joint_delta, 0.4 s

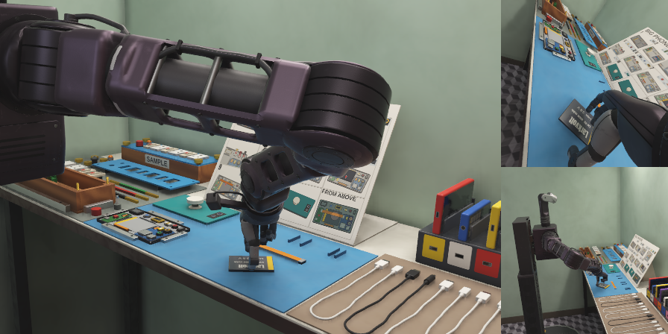R joints 81 72 -115 127 47 -31 29, 382 -178 23, 0 0 -100, 70 71 0, 41, tips 12 3 97, 12 76 98, 5 37 62, -8 34 55, -18 33 50. Torso joints 641. Base. Camera -247 -711 387, 74 63 -24, 65 -76 3

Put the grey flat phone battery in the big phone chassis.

R495490510498490490523499t501500500i500500500m500500500r500500500l500500500 B500500500
